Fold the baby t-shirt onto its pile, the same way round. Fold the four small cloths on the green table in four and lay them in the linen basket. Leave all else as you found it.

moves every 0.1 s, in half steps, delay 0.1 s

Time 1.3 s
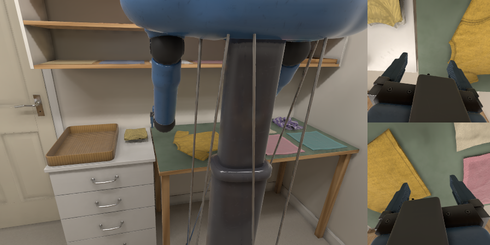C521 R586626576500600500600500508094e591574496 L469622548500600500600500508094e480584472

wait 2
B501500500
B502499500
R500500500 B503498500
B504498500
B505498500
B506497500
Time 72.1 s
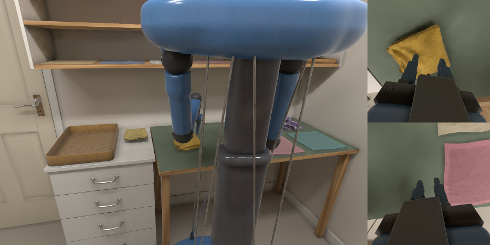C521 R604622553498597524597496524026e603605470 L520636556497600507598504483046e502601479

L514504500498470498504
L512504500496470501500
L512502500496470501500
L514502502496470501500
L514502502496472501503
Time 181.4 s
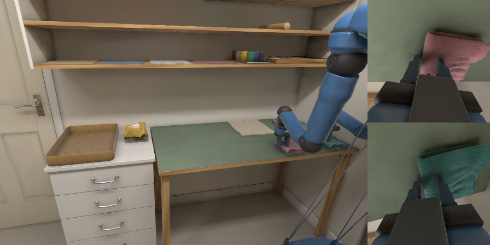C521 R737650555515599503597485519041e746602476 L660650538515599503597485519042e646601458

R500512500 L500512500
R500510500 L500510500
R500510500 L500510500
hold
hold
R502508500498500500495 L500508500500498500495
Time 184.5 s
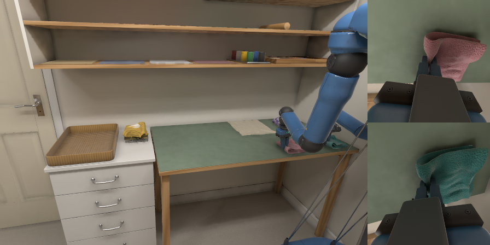C521 R739651556515599504597484520011e747602476 L663651539515599503597485519009e646601459

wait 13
R510496503502500498500 L506498503504500497500
R515478506506500497500 L513480504508500497500
R517460508509500495495 L515458508509498495500
R513442508513500492495 L515440508513498492500
R505434507515494492495 L509434509515494494500
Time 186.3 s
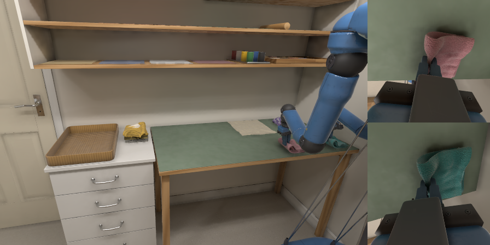C521 R742644557518598509596481519010e747602475 L665644540518598509596480519009e646602457

R499434508515486494500 L503436510515488494500
R498438512518482496500 L502440514517482494500
R497444519518480496500 L501444518518480496500
R494454517516478496500 L501454518516478496500
R492464513513476494500 L498464516513476494500
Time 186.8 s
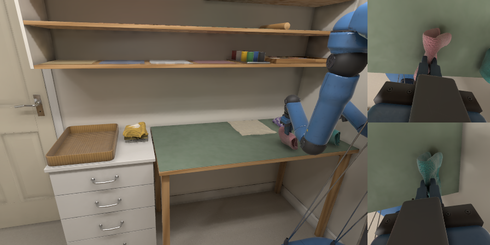C521 R742626561520594529591472531010e747603473 L666626544520594529591472531009e646602455

R487472508509474495500 L496472513509474495500
R483476506505474495500 L493476511505472493500
R478480505503472494500 L489478510503472494500
R475482506503472494500 L485480510503472494500
R470484504503472494500 L483482508503472494500
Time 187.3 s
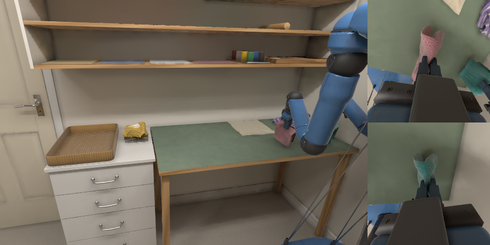C521 R737620563517591538580465549010e747603472 L664620547517591538580465549009e646602454

R468484502501472494500 L483484508503472494500
R464484501503472494500 L483486506503472494500
R464484501503472494500 L481486507503472494500
R464486501503472494500 L479486507503472494500
R464488503503474494500 L481488507503472494500
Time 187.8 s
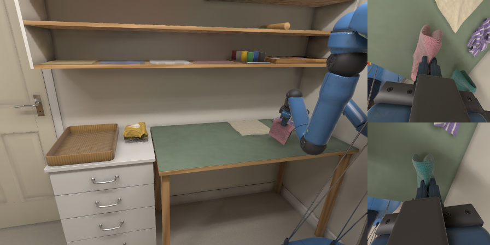C521 R728615564511589544562459567010e746603473 L659616550512589544562459567009e646602454

R464490503503474495500 L483490506503472494500
R466490501503472495500 L482490504503472495500
R468490501503472494500 L482488504503472494500
R470490500501472494500 L484490504503472494500
R472490500501472494500 L487490506501472494500
